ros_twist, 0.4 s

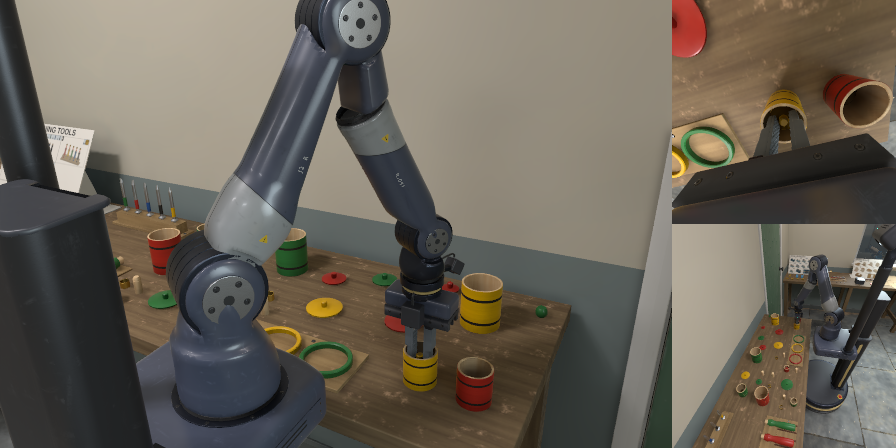R 330 -176 858, 0 0 -100, -1 -100 0, 17. Base. Camera -416 -482 1432, 79 49 -38, 51 -86 -4

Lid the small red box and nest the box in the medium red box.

twist: {linear: {x: 0.028, y: 0.005, z: 0.098}, angular: {x: 0.00, y: 0.00, z: 0.00}}
gripper: {position: 0.017}
cmd_vel: {linear: {x: 0.000, y: 0.000}, angular: {z: 0.000}}
